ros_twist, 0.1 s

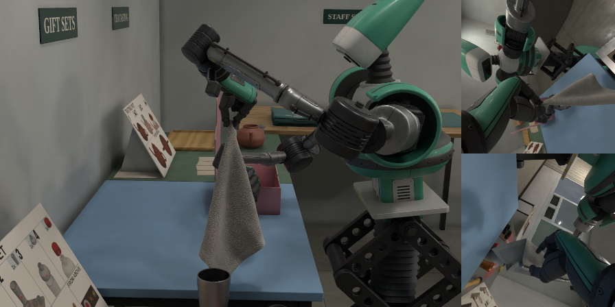R 410 114 161, 33 91 -26, -94 34 1, 17, tips 15 25 124, 15 69 125, 6 44 74, -10 40 66, -22 39 60. L 423 243 391, 21 -54 -82, 97 24 9, 0, tips 16 -37 125, 17 -53 126, 6 -44 66, -10 -42 59, -21 -41 53. Base. Camera 408 1597 644, 1 -97 -23, -100 -2 2

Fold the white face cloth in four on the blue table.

right_twist: {linear: {x: 0.000, y: 0.000, z: 0.000}, angular: {x: 0.00, y: 0.00, z: 0.00}}
right_gripper: {position: 0.017}
right_thumb: {thumb_x: 0.000, thumb_y: 0.000, thumb_z: 0.000}
right_index: {index_x: 0.000, index_y: 0.000, index_z: 0.000}
right_middle: {middle_x: 0.000, middle_y: 0.000, middle_z: 0.000}
right_ring: {ring_x: 0.000, ring_y: 0.000, ring_z: 0.000}
right_little: {little_x: 0.000, little_y: 0.000, little_z: 0.000}
left_twist: {linear: {x: 0.000, y: 0.000, z: 0.000}, angular: {x: 0.00, y: 0.00, z: 0.00}}
left_gripper: {position: 0.000}
left_thumb: {thumb_x: 0.000, thumb_y: 0.000, thumb_z: 0.000}
left_index: {index_x: 0.000, index_y: 0.000, index_z: 0.000}
left_middle: {middle_x: 0.000, middle_y: 0.000, middle_z: 0.000}
left_ring: {ring_x: 0.000, ring_y: 0.000, ring_z: 0.000}
left_little: {little_x: 0.000, little_y: 0.000, little_z: 0.000}
cmd_vel: {linear: {x: 0.000, y: 0.000}, angular: {z: 0.00}}
